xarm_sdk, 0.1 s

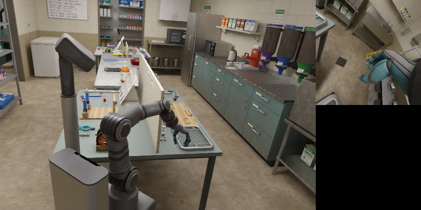R 375 -89 233, 0 0 -100, 45 -89 0, 31, tips 13 17 105, 18 61 105, 3 61 105. Base. Camera -516 -499 831, 78 49 -38, 56 -83 8
arm.set_servo_cartesian([375.3, -89.1, 232.6, 179.8, 0.1, 26.5])
arm.set_gripper_position(325)
arm.move_thumb(13.1, 17.4, 104.8)
arm.move_index(17.8, 61.0, 105.3)
arm.move_middle(3.0, 60.8, 105.3)
base.move(0.0, 0.0, 0.0)

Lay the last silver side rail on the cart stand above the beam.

arm.set_servo_cartesian([375.2, -89.2, 232.6, 179.8, 0.1, 26.5])
arm.move_thumb(13.2, 17.5, 104.8)
arm.move_index(17.8, 61.1, 105.3)
arm.move_middle(3.0, 60.8, 105.2)
base.move(43.6, -46.6, 1.4)
